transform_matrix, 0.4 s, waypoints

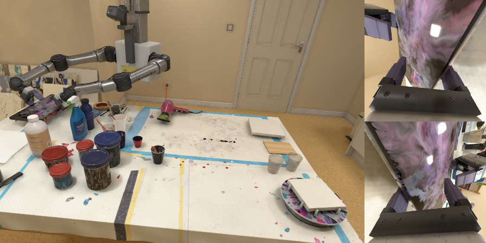R 596 -411 74, -15 75 -64, -19 61 77, 79. L 591 -263 75, 31 -71 -64, -19 61 -77, 79. Base. Camera 1470 1000 725, -81 -33 -48, -41 91 5
right matrix: -0.969 -0.191 -0.154 0.596 -0.241 0.614 0.751 -0.411 -0.049 0.766 -0.642 0.074; gripper: 0.079
left matrix: -0.933 -0.188 0.307 0.591 -0.355 0.613 -0.705 -0.263 -0.056 -0.767 -0.639 0.075; gripper: 0.079
base: 0.000 0.000 0.000

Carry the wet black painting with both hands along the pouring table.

right matrix: -0.969 -0.192 -0.153 0.596 -0.241 0.614 0.752 -0.410 -0.050 0.765 -0.642 0.050
left matrix: -0.933 -0.187 0.307 0.591 -0.355 0.614 -0.705 -0.264 -0.057 -0.767 -0.639 0.050
base: 0.000 0.000 -0.001
